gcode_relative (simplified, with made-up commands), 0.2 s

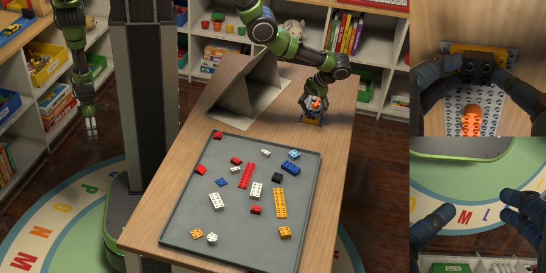R -78 -253 627, 38 8 -92, 90 19 39, 45, tips 0 -32 145, 12 30 147, -12 30 147. L 58 647 829, 2 2 -100, -39 -92 -3, 25, tips 0 21 144, 12 -21 146, -12 -21 146. Base. Camera 1532 134 1989, -76 5 -65, 5 100 1

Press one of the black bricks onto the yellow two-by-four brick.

T1 G91 G1 X-0.1 Y-0.5 Z-0.2 A0.0 B0.0 C0.0 S45.4
T2 G91 G1 X0.8 Y-0.5 Z-5.2 A0.0 B0.0 C0.0 S10.1
